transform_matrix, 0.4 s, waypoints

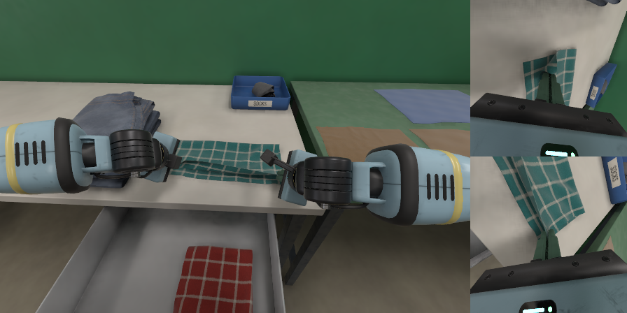R 573 -125 844, 69 11 -72, 71 -27 65, 2. L 631 172 848, 68 -7 -73, 69 -30 66, 2. Base. Head 0 42. Camera 225 0 1228, 74 0 -67, 0 -100 0
right matrix: 0.120 0.714 0.690 0.573 0.957 -0.267 0.109 -0.125 0.262 0.647 -0.716 0.844; gripper: 0.002
left matrix: 0.264 0.686 0.678 0.631 0.951 -0.301 -0.066 0.172 0.159 0.663 -0.732 0.848; gripper: 0.002
base: 0.000 0.000 0.000
head: 0.000 0.733

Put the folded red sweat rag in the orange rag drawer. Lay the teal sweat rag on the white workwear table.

right matrix: 0.127 0.704 0.699 0.571 0.958 -0.271 0.098 -0.127 0.258 0.657 -0.708 0.844; gripper: 0.003
left matrix: 0.199 0.696 0.690 0.617 0.975 -0.213 -0.066 0.174 0.101 0.686 -0.721 0.848; gripper: 0.004
head: -0.003 0.732
